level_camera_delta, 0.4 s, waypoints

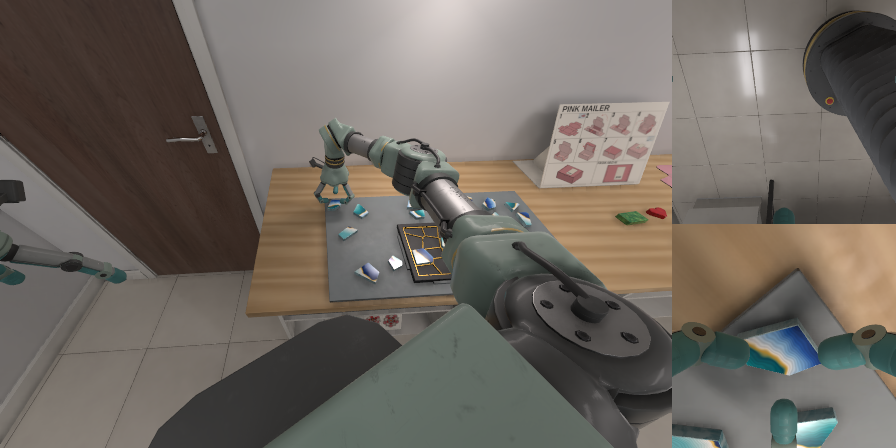R -3 567 622, 0 100 0, 91 0 42, 46, tips 0 -31 133, 27 15 132, -27 15 132. L -378 296 123, 0 100 0, 86 0 52, 142, tips 0 82 147, 71 -41 147, -71 -41 147. Base. Head -31 48. Camera 612, 0 75 66, 100 0 0

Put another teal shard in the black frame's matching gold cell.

R500519502500534500499t500500500i499499500m501500500 L500500500 B500500500 E501500
